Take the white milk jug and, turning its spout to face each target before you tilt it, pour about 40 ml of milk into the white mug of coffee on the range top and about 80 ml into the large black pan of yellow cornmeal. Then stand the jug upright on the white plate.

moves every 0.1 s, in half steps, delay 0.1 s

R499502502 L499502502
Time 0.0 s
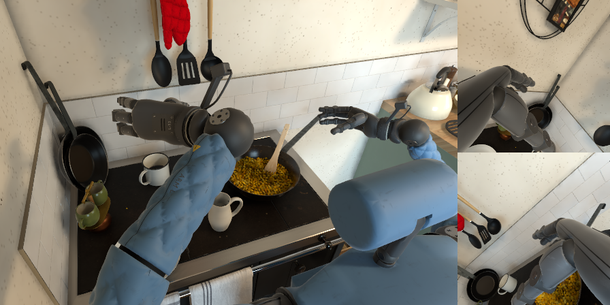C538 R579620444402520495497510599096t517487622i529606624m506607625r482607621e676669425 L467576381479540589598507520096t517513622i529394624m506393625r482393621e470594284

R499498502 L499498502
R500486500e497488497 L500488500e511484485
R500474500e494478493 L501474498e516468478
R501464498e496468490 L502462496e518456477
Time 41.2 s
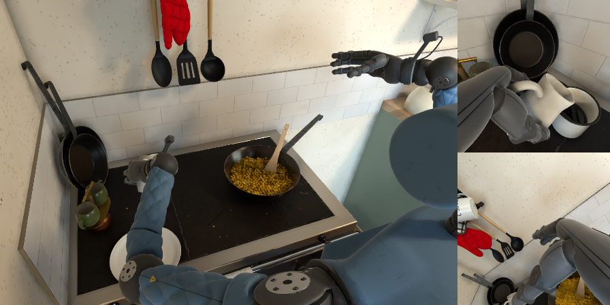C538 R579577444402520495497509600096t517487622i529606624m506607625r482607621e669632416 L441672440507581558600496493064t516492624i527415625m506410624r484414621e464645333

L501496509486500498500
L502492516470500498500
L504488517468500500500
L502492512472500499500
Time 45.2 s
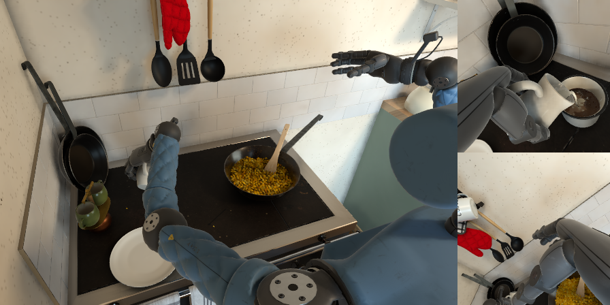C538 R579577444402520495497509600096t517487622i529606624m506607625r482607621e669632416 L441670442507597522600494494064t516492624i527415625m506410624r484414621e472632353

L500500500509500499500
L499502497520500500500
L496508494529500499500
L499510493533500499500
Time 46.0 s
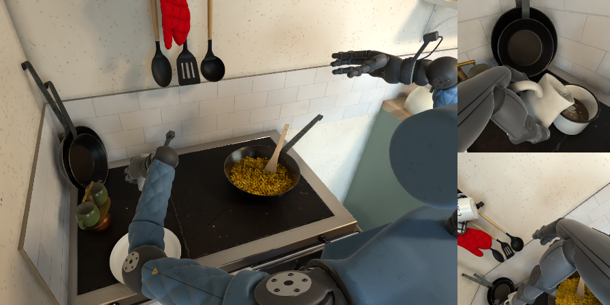C538 R579577443402520495497509600096t517487622i529606624m506607625r482607621e670632416 L441672440509583555600494493064t516492623i527415625m506410624r484414621e464643335

hold
hold
hold
hold
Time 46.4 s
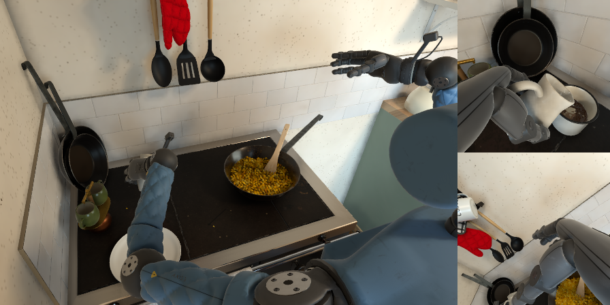C538 R579577444402520495497509600096t517487622i529606624m506607625r482607621e669632416 L441672440509583555600494493064t516492623i527415625m506410624r484414621e464643335

hold
hold
hold
hold
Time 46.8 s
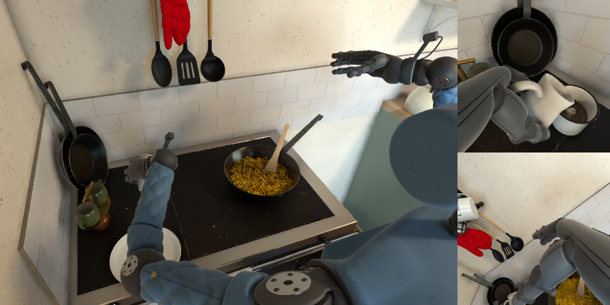C538 R579577444402520495497509600096t517487622i529606624m506607625r482607621e669632416 L441672440509583555600494493064t516492623i527415625m506410624r484414621e464643335

hold
hold
hold
hold
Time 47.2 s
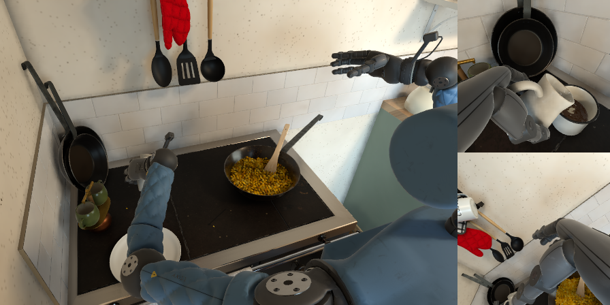C538 R579577444402520495497509600096t517487622i529606624m506607625r482607621e669632416 L441672440509583555600494493064t516492623i527415625m506410624r484414621e464643335

hold
hold
hold
hold
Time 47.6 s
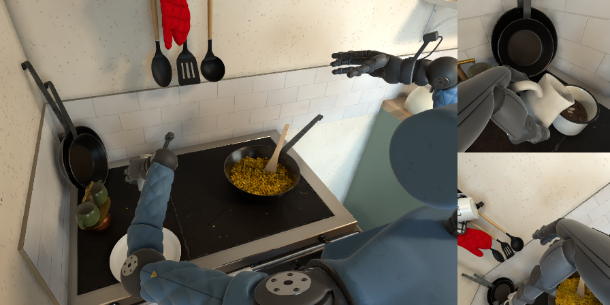C538 R579577444402520495497509600096t517487622i529606624m506607625r482607621e669632416 L441672440509583555600494493064t516492623i527415625m506410624r484414621e464643335

hold
hold
hold
hold
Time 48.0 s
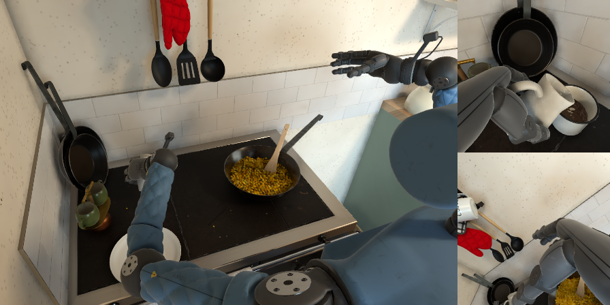C538 R579577444402520495497509600096t517487622i529606624m506607625r482607621e669632416 L441672440509583555600494493064t516492623i527415625m506410624r484414621e464643335

hold
hold
hold
hold
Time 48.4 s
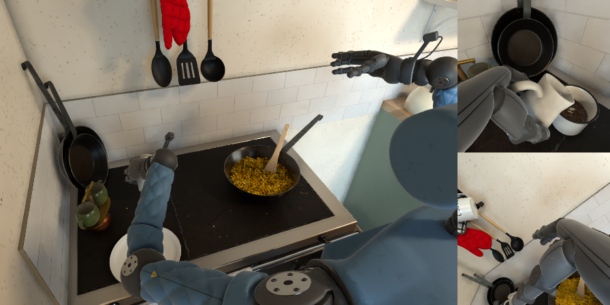C538 R579577444402520495497509600096t517487622i529606624m506607625r482607621e669632416 L441672440509583555600494493064t516492623i527415625m506410624r484414621e464643335

hold
hold
hold
hold
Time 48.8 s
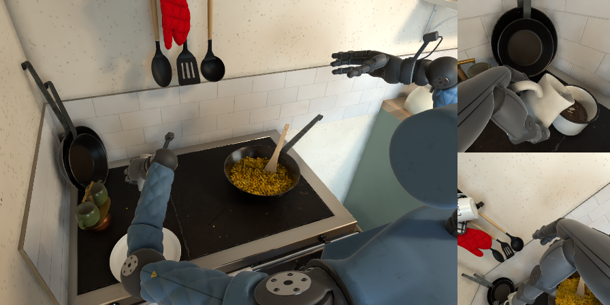C538 R579577444402520495497509600096t517487622i529606624m506607625r482607621e669632416 L441672440509583555600494493064t516492623i527415625m506410624r484414621e464643335

hold
hold
hold
hold
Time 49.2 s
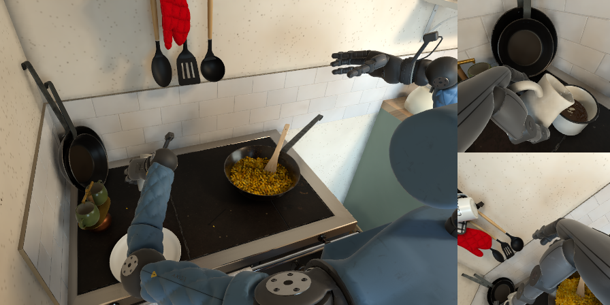C538 R579577444402520495497509600096t517487622i529606624m506607625r482607621e669632416 L441672440509583555600494493064t516492623i527415625m506410624r484414621e464643335

hold
hold
hold
hold
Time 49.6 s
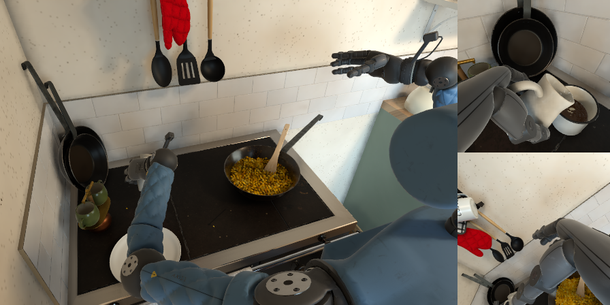C538 R579577444402520495497509600096t517487622i529606624m506607625r482607621e669632416 L441672440509583555600494493064t516492623i527415625m506410624r484414621e464643335

hold
hold
hold
hold
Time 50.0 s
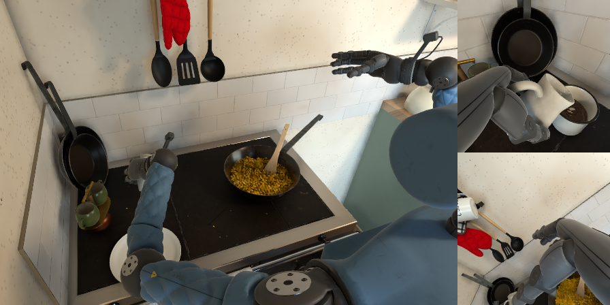C538 R579577444402520495497509600096t517487622i529606624m506607625r482607621e669632416 L441672440509583555600494493064t516492623i527415625m506410624r484414621e464643335

hold
hold
hold
hold
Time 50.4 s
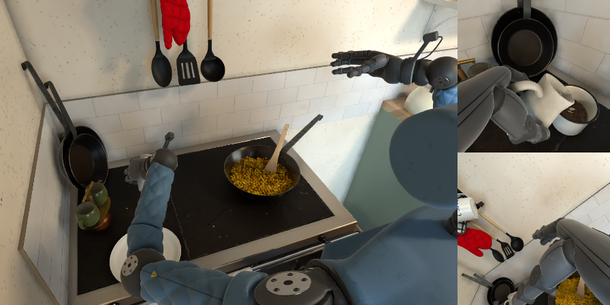C538 R579577444402520495497509600096t517487622i529606624m506607625r482607621e669632416 L441672440509583555600494493064t516492623i527415625m506410624r484414621e464643335

hold
hold
hold
hold
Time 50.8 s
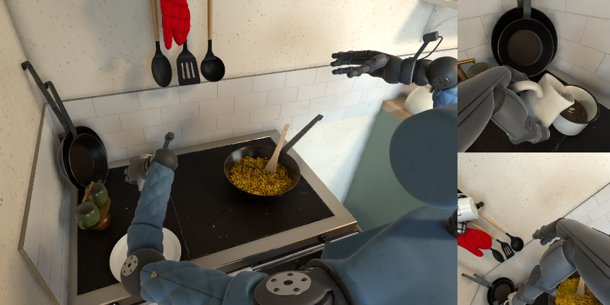C538 R579577444402520495497509600096t517487622i529606624m506607625r482607621e669632416 L441672440509583555600494493064t516492623i527415625m506410624r484414621e464643335

hold
hold
hold
hold
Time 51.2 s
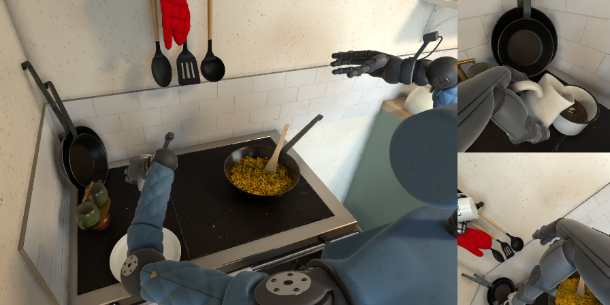C538 R579577444402520495497509600096t517487622i529606624m506607625r482607621e669632416 L441672440509583555600494493064t516492623i527415625m506410624r484414621e464643335

hold
hold
hold
hold
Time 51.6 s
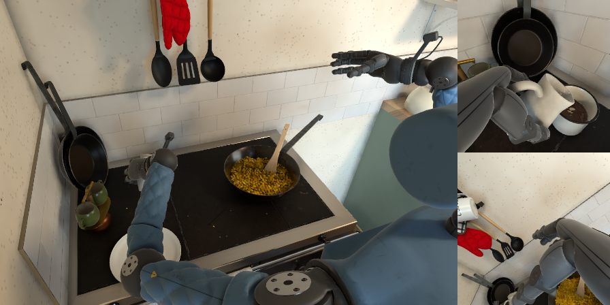C538 R579577444402520495497509600096t517487622i529606624m506607625r482607621e669632416 L441672440509583555600494493064t516492623i527415625m506410624r484414621e464643335

hold
hold
hold
hold
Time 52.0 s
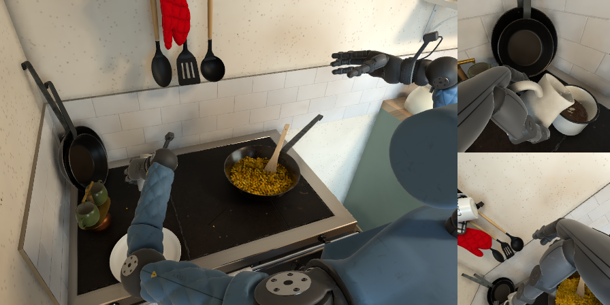C538 R579577444402520495497509600096t517487622i529606624m506607625r482607621e669632416 L441672440509583555600494493064t516492623i527415625m506410624r484414621e464643335

hold
hold
hold
hold
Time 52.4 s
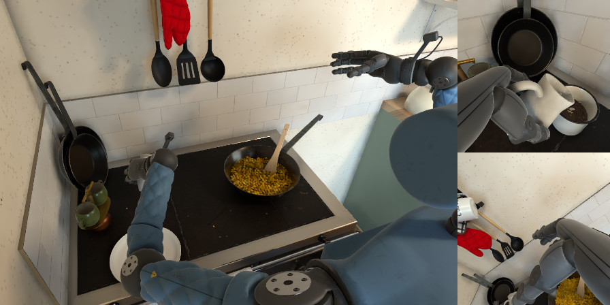C538 R579577444402520495497509600096t517487622i529606624m506607625r482607621e669632416 L441672440509583555600494493064t516492623i527415625m506410624r484414621e464643335

L500500500506500500500
L500500496514500502500
L499500491523500501500
L498498490529500499500
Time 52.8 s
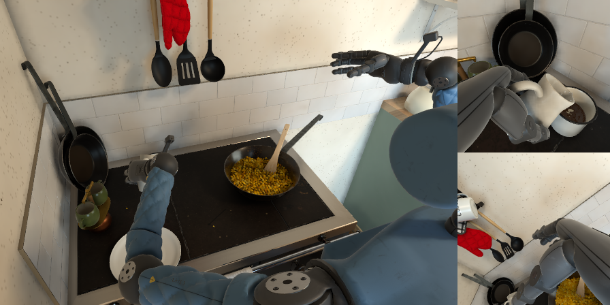C538 R579577444402520495497509600096t517487622i529606624m506607625r482607621e669632416 L441672439508577563600496492064t516492623i527415625m506410624r484414621e463646330

L498496488533500499500
L499494487536500498500
L499496487535500499500
L500496489535500499500
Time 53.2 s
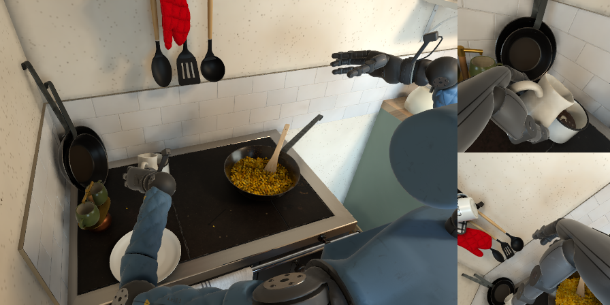C538 R579577443402520495497509600096t517487622i529606624m506607625r482607621e669632416 L441670437509558581600497491064t516492623i527415625m506410624r484414621e462652319

L500496489533500499500e505522457
L499494491534500497500e508524460
L499492491536500498500e518534466
L507494494533502499500e525538471
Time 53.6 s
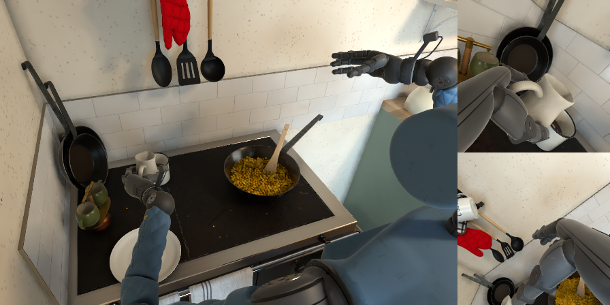C538 R579577443402520495497509600096t517487622i529606624m506607625r482607621e669632416 L441668435510534594600498490064t516492623i527415625m506410624r484414621e465658312

L535484499520510500500e514522478
L568478504509518499500e499502482
L584474507503524499500e487488484
L588476508500530500500e480478485
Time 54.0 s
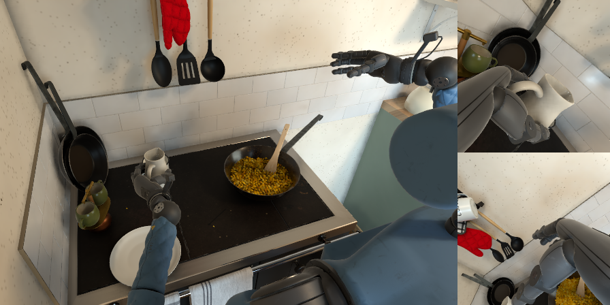C538 R579577444402520495497509600096t517487622i529606624m506607625r482607621e669632416 L451663434519524595598499481063t516492623i527415625m506410624r484414621e467661309

L586478508500534500500
L581482508498536499500
L578486506498536499500
L578488506500536500500
